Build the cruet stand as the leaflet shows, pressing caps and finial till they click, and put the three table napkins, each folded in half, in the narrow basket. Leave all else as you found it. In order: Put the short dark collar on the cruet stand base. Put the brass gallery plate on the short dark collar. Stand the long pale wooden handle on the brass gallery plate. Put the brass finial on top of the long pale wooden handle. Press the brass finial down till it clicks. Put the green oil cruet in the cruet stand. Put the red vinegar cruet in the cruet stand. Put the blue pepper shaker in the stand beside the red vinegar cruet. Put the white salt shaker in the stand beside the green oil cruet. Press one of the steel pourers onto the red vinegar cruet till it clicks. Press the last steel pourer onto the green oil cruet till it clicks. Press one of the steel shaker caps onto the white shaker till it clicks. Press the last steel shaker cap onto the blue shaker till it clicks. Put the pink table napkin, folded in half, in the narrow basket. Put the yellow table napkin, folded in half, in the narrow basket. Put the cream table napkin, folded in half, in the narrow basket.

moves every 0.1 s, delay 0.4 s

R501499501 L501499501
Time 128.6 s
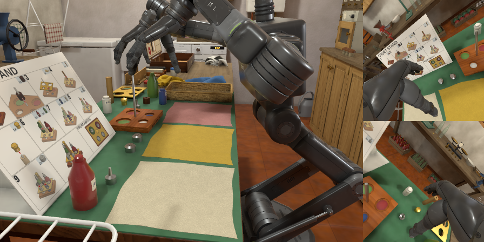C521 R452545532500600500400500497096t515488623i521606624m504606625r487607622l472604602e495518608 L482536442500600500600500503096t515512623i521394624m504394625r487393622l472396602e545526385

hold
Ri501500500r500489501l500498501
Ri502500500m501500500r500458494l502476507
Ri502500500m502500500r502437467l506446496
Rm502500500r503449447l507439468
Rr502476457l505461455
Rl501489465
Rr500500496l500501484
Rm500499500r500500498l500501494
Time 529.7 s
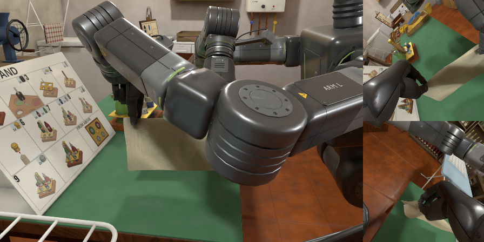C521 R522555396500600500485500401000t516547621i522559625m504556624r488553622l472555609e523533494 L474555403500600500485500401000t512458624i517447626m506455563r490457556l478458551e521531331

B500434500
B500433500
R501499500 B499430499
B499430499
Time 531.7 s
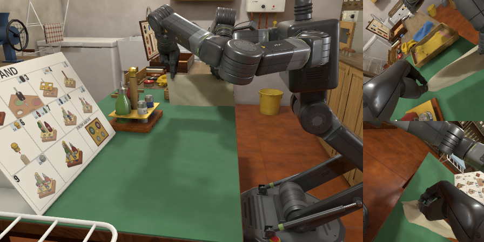C521 R539555508500600500485500401000t516547621i522559625m504556624r488553622l472555609e541532604 L492555515500600500485500401000t512458624i517447626m506455563r490457556l478458551e538531441

hold
hold
hold
hold
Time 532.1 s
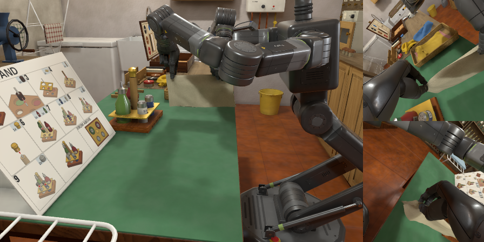C521 R539555507500600500485500401000t516547621i522559625m504556624r488553622l472555609e541532604 L492555514500600500485500401000t512458624i517447626m506455563r490457556l478458551e538531441

hold
hold
hold
hold
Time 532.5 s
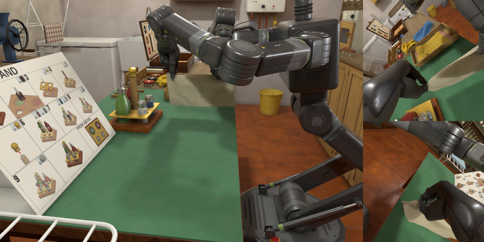C521 R539555507500600500485500401000t516547621i522559625m504556624r488553622l472555609e541533605 L492555514500600500485500401000t512458624i517447626m506455563r490457556l478458551e538531441

hold
hold
hold
hold
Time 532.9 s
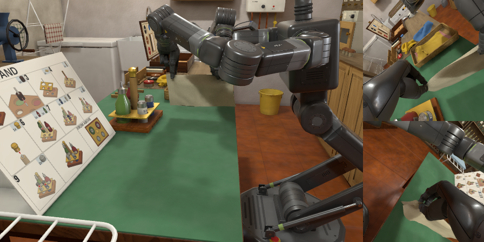C521 R539555507500600500485500401000t516547621i522559625m504556624r488553622l472555609e541533605 L492555514500600500485500401000t512458624i517447626m506455563r490457556l478458551e538531441

hold
hold
hold
hold
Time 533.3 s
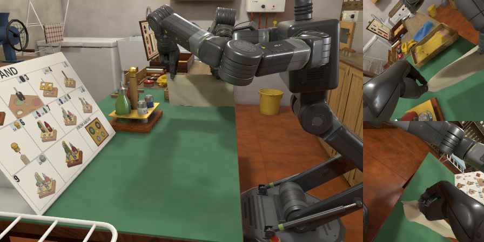C521 R539555507500600500485500401000t516547621i522559625m504556624r488553622l472555609e541533605 L492555514500600500485500401000t512458624i517447626m506455563r490457556l478458551e538531441

hold
R501499504 L501499504
R501500508499500500500 L501500507
R500501513498500500500 L500500513
R499501517497500501500 L500501517
R499502521497500501500 L500501520
R500503522497500500500 L499502522
R500503522497500500500 L499502522
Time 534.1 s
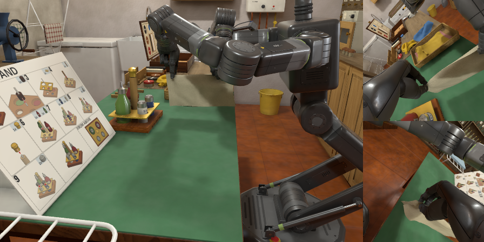C521 R539556509500600499485499401000t516547621i522559625m504556624r488553622l472555609e541533606 L492555516500600500485500401000t512458624i517447626m506455563r490457556l478458551e537531442

R499503523497499500500 L500502522
R499502523497499501500 L500501522500499500500
R499502523496500501500 L499502522
R499503523496500500500 L499502522
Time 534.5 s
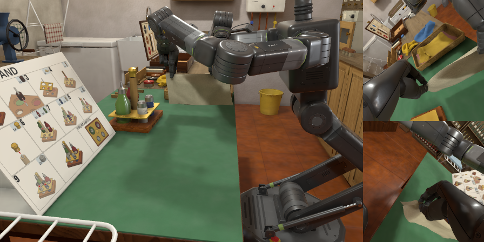C521 R538557517499600495485495401000t516547621i522559625m504556624r488553622l472555609e543537615 L491557525500600500484500401000t512458624i517447626m506455563r490457556l478458551e534532447

R500504522497500500500 L500502522e494498515
R501504521497500501500 L501503521e495497513
R502505520496500501500 L502503519
R502507519496500500500 L502505518
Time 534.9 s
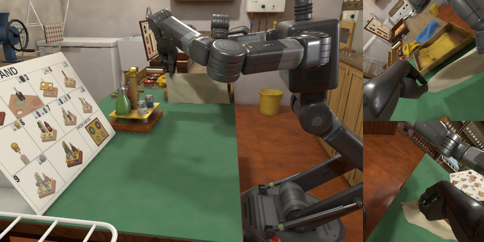C521 R537559527498599489485489402000t516547621i522559625m504556624r488553622l472555609e547542626 L490558534500600500485500401000t512458624i517447626m506455563r490457556l478458551e531532454

R503507518495500500500 L503506517
R503509517495500501500 L504506516
R504509517495500501500 L504505516
R504508517496500501500 L504506516
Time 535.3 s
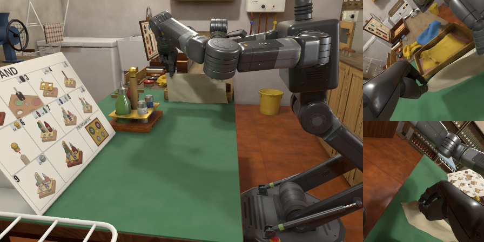C521 R537561536497599484485483402000t516547621i522559625m504556624r488553622l472555609e552547636 L490560543500600500485500401000t512458624i517447626m506455563r490457556l478458551e528532460

R503508516496500501500 L503507515
R503508514496500500500 L503507515
R503508514 L503507514
R503507513499500500500 L503507513
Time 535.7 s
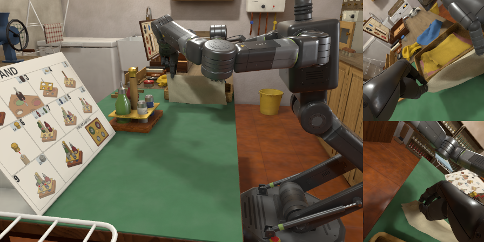C521 R537565543496597476486476404000t516547621i523559625m504556624r488553622l472555609e560554645 L491563550500600500485500401000t512458624i517447626m506455563r490457556l478458551e527533465

R503506512499500501500 L503507512
R503506512499500501500 L504507512
R503506512499500500500 L504507513
R503507512499500500500 L503507513
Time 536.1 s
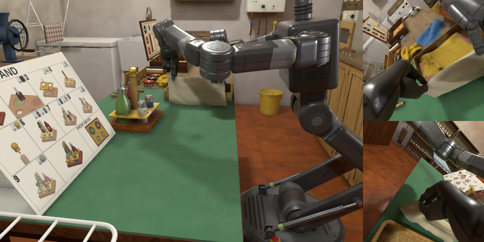C521 R538569549496596472486472405000t516547621i523559625m504556624r488553622l472555609e567558652 L491566556500600500485500401000t512458624i517447626m506455563r490457556l478458551e526535469

R503507511499499500500 L503507512e498501509
R503507512e513500510 L503507512e499500509
R502506511e512498509 L502506511
R502505510 L503506511
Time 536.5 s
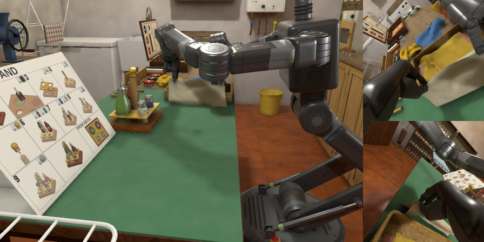C521 R539572555495595470486470406000t516547621i523559625m504556624r488553622l472555609e573559657 L492570562500600500485500401000t512458624i517447626m506455563r490457556l478458551e525536473

R503506511 L503508511
R503506511 L503507512
R503506511 L503506511
R502504510 L503504511
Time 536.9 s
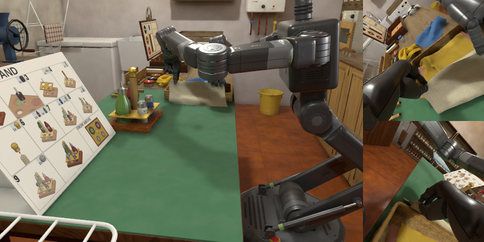C521 R540575560496595470487469406000t516547621i523559625m504556624r488553622l472555609e579560661 L493573567500600500485500401000t512458624i517447626m506455563r490457556l478458551e524537477

R502503510 L503504512
R503503511 L503504512
R503503511 L503503511
R503503510 L503502511
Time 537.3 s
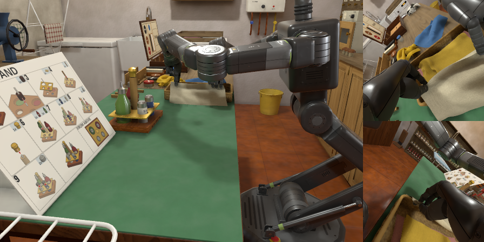C521 R541578565496595470487469406000t516547621i523559625m504556624r488553622l472555609e584560664 L494577573500600500485500401000t512458624i517447626m506455563r490457556l478458551e524539481

R502503510 L503503512
R502503511 L502503512
R502503510 L503502511
R502503510 L503502511
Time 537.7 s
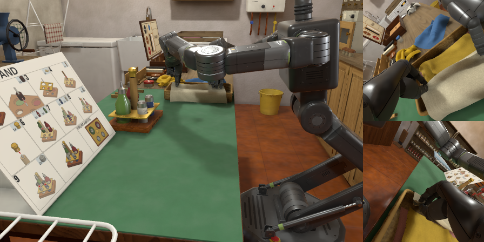C521 R541580570496595470487469406000t516547621i523559625m504556624r488553622l472555609e589560667 L495579578500600500485500401000t512458624i517447626m506455563r490457556l478458551e524540486

R502502510 L503502511
R503502509 L502502511
R503502509 L503501511
R502501509 L503501510
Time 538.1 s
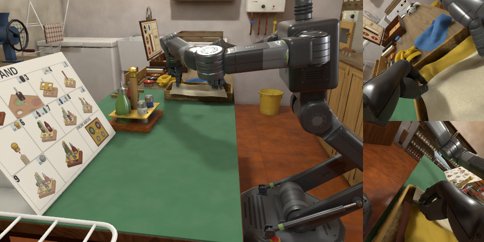C521 R542582575496595470487469406000t516547621i523559625m504556624r488553622l472555609e593559669 L496580584500600500485500401000t512458624i517447626m506455563r490457556l478458551e524540491

R502502510 L503501510e501497511
R502502508 L502501510
R502501507 L502500509
R502500505 L502501506
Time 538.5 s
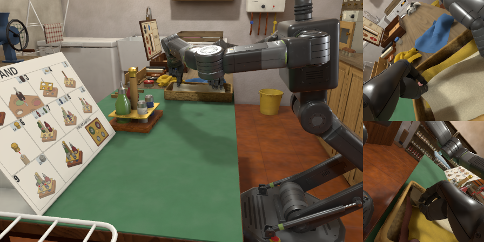C521 R543583580496595470487469406000t516547621i523559625m504556624r488553622l472555609e598558671 L496582589500600500485500401000t512458624i517447626m506455563r490457556l478458551e524541496

R501500503 L501500503
hold
hold
hold
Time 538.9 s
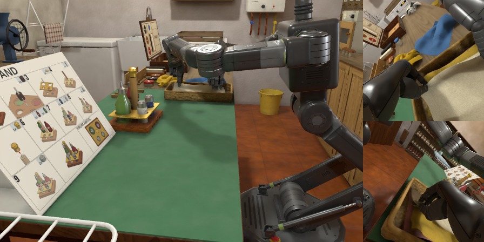C521 R543584584496595470487469406000t516547621i523559625m504556624r488553622l472555609e601557673 L497583594500600500485500401000t512458624i517447626m506455563r490457556l478458551e525540501

hold
hold
R501499497 L501499498
L501499497
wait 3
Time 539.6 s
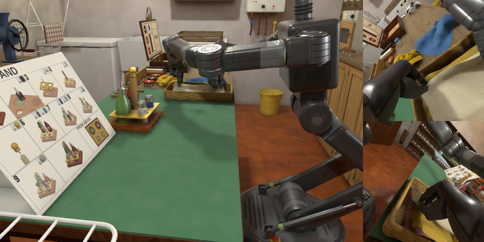C521 R543584584496595470487469406000t516547621i523559625m504556624r488553622l472555609e602556673 L497583594500600500485500401000t512458624i517447626m506455563r490457556l478458551e525540502

R501500500 L501499501
R501500502 L501500502
R501500503 L501500502
R501500502 L501500502t506472487i506530485
R501500501t501509495i498490496m501498498r500504500l500504501 Lt505482492i504520491m500500502r500501502l500501501
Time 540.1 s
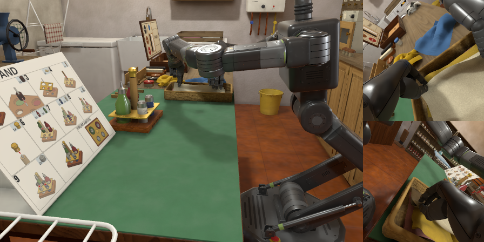C521 R543584584496595470487469406000t516547621i523559625m504556624r488553622l472555609e602557673 L497583594500600500485500401000t512458624i517447626m506455563r490457556l478458551e525540501

Rt500493501i498500499m501506500r500509500l500509501 Lt503501498i500501497m500501506r500501504l501501503
Rt499481503i499507500m500511501r500510499l500512500 L501499499t503514500i499487499m500503509r500503507l501503506
Rt500479503i499509500m500511501r500509500l501508499 Lt503516500i499485499m500501506r500502508l501502507
Ri500508501m500507501r500508500l500507499 Lt502515501i499485500
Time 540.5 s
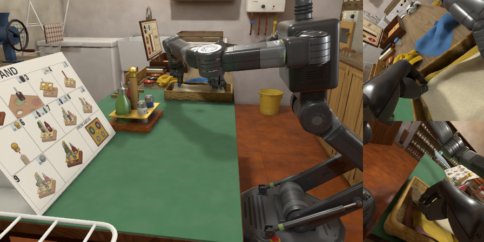C521 R543585585496595470487469406000t516547621i523559625m504556624r488553622l472555609e603556673 L497583595500600500485500401000t512458624i517447626m506455563r490457556l478458551e525541502

Rt500494500m500502500l500504500 Lt500506501i499494501m500500502r500500502
Rt500499500 Lm500500502r500500501l500500501
Lm500500502r500500501
Ri500499500 Lt500499500i500502500m500499502
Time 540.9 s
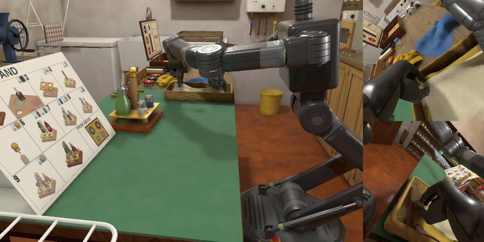C521 R543585585496595470487469406018t515532624i521564625m504565625r487563621l472566609e603556673 L497584595500600500485500401005t515468624i516438625m506457571r490460563l479461557e525541503

R501498499 Li500501500
R501496500 L501496499
R501493500501501500500 L501493499
R501489501502501500500 L501489499
R502485502504500499500 L501486498
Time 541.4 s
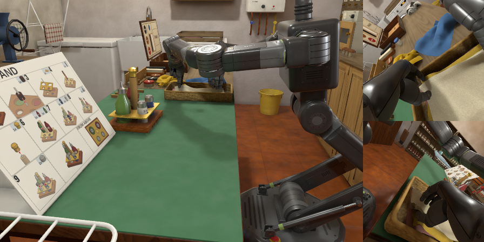C521 R543585585496595470487469406027t515526624i521568625m504567625r487568622l472570609e603556674 L497584595500600500485500401015t515474625i515432626m507457573r490460566l479461559e525541503

R502483501505500499500 L501484496
R501482498506500499500t500499500i500501500m500501500r500501500l500501500 L501483493t500501500
R501484494506500499500 L502484490
R501485491507500499500i500502500m500502500r500501500l500502500 L502485488i500499500
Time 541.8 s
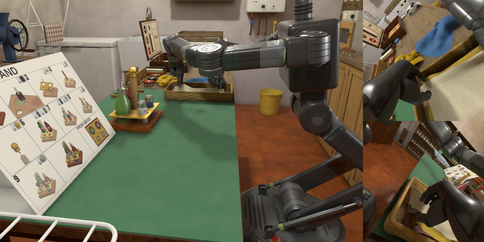C521 R544582586496596471486471405027t515526624i521567625m504567625r487568622l472570609e603555674 L497581595500600500485500401015t515474625i515432626m507456574r490460566l479461559e525540503

R501485489507500499500m500501500r500501500 L503486487t500501500
R500485488507500499500t500499500i500502500m500501500r500501500l500502500 L503486485t500502500i500498500
R500486488507500499500m500501500r500501500 L503487485e498492486
R501486488507500499500t500498500r500501500e476489492 L502487485
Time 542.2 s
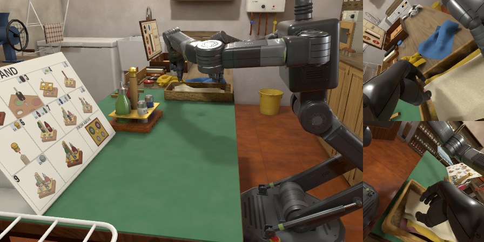C521 R544576586497597478485478404027t515526624i521567625m504568625r487569622l472570609e598552673 L497575594500600500485500401015t515474625i515432626m507456574r490460566l479461559e524537500

R501487488507500499500i500501500m500501500r500501500 L502488486i500499500
R501489490506500499500 L503489488
R501492493504500499500 L502492491
R501494495503500500500 L502494494
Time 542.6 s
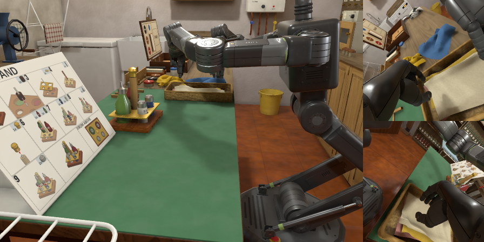C521 R544570582498599490485490402030t515525624i521570625m504569625r487570622l472572609e588550670 L499569587500600500485500401018t515476625i515430626m507456574r490460566l479461559e523534494

hold
hold
R501499499
hold
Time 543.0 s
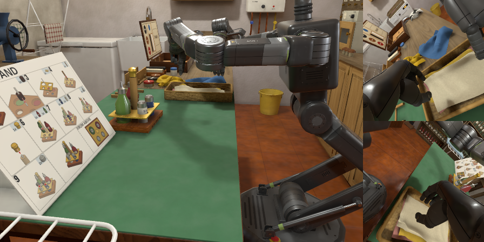C521 R544565578500600498485498401032t515523624i521571625m504570625r487571622l472572609e579546666 L499565582500600500485500401019t515477625i515430626m507456574r490460566l479461559e523532490

Rt500499500i500501500m500501500r500501500l500502500 Lt500502500i500499500
R501497499 L502497497
R502495500t500497500i500503500m500503500r500503500l500503500 L503494494i500498500
R503492501t500497500i500503500m500503500r500503500l501503500 L505490489t500503500i500497500
R503489502t500497500m500503500r500503500 L507487485t500501500i500498500
R504487503t500495500i500504500m500504500r500504500l500504500 L508484482t500505500i500495500
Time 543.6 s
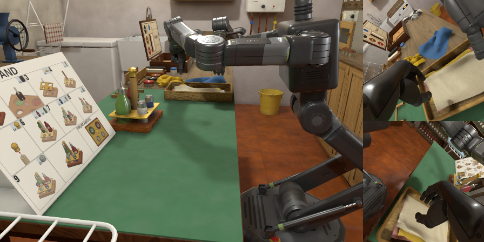C521 R544565578500600500485500401033t515523624i521571625m504571625r487571622l472573609e578545666 L499565582500600500485500401019t515477625i515429626m507456574r490460566l479461559e523532489

R504486504t500497500i500502500m500503500r500503500l500503500 L509483481t500502500i500499500
R504486504t500494500i500506500m500506500r500506500l500506500 L509482481t500507500i500494500
R504486504t500498500i500502500m500502500r500502500l500502500 L509483481t500501500i500499500
R504486504t500493500i500507500m500506500r500506500l500505500 L509484480500500499500t500506500i500494500
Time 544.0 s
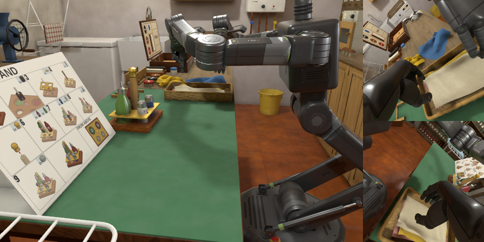C521 R545562579500600500485499401039t515520624i521574625m504574625r487574622l473576609e578544666 L501561578500600500485500401023t515479624i515427626m507456574r490460566l479461559e523531485

R505486504t500498500i500502500m500502500r500502500l500502500 L509485479500499499500t500501500i500499500e503492481
R505487504500501500500t500493500i500507500m500507500r500507500l500507500 L509486476500498500500t500507500i500494500
R505487504500502500500t500498500i500501500m500502500r500502500l500502500 L510487474500498500500t501502500i500499500
R505488505501503499500t500493500i500506500m500507500r500507500l500505499 L511489473500498500500t501507500i500493500
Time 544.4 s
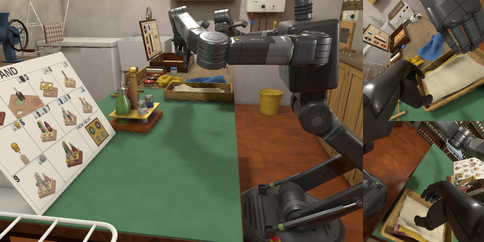C521 R546556581500600499485499401049t515515624i521579626m504579625r487580622l473582609e579541667 L505554570500600500485500401030t515484625i515422626m507456574r490460566l479461559e524528477

R505489505501503499500t500498500i500502500m500502500r500502500l500501500 L511490472500497499500t500502500i500497500
R505490505500503500500t500493500i500507500m500507500r500507500l500506498 L511491472500497499500t500507500i500492500
R505490505500503500500t500498500i500502500m500501500r500501500l500502500 L511491472500497500500t500504500i500497500
R505489506500503500500t500493500i500507500m500506500r500506500l500505498 L511491471500497500500t500508500i500492500
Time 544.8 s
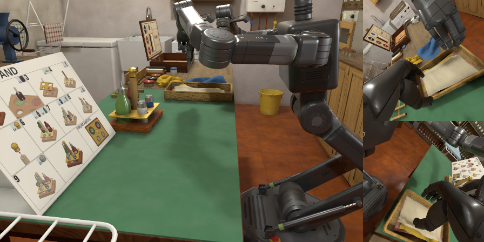C521 R548551583499600499484499401059t515510624i521584626m504584625r487584622l472587610e580539668 L508549562500600500487500401036t515488625i515418626m507456574r490460566l479461559e526526467

R505489505500503500500t500498500i500502500m500502500r500502500l500503499 L511491471500497500500t500505500i500496500e513495473
R505489505500503500500t500493500i500507500m500507500r500507500l500506497 L511491472499497500500t500509500i500492500
R505489506500503500500t500498500i500502500m500502500r500502500l500502499 L511491472499497500500t500505500i500496500
R505490506500504500500t500493500i500507500m500507500r500507500l500506497 L511491472500497499500t500508500i500492499
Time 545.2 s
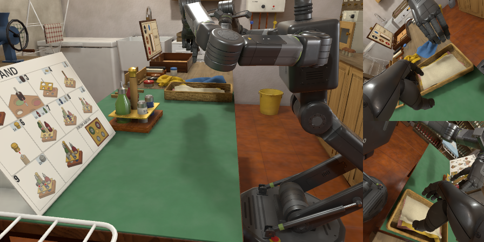C521 R550546586500600500479500402071t515504624i521590626m504590625r487590622l472590609e582536670 L514545549500600501492501400046t515495625i515411626m507456574r490460566l479461559e530525456

R505490505500504500500t500497500i500502500m500503500r500503500l500504498 L510491473500497499500i500496499
R505490505501503500500t500493500i500507499m500508500r500508500l500507497 L510492474500497500500t500507499i500493498
R505491504501502500500t500497500i500502500m500503500r500503500 L509493478500497500500t500502500i500499500
R503493503500502500500t501494499i500506499m500507500r500507500l499507497 L507494484t500503499i500496499
